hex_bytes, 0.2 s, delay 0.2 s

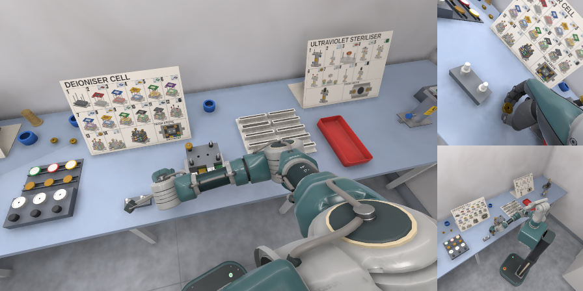R -198 699 287, 0 100 1, -45 -1 89, 20, tips 15 28 125, 24 63 126, 6 62 126, -10 40 66, -22 39 60. Base. Head -27 55. Camera 715, 0 82 57, 100 0 0

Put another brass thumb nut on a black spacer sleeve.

802802749800800800FBB8078227F27FF7EE7FF8007F47FE8017FF7EB8048077F1800800800800800
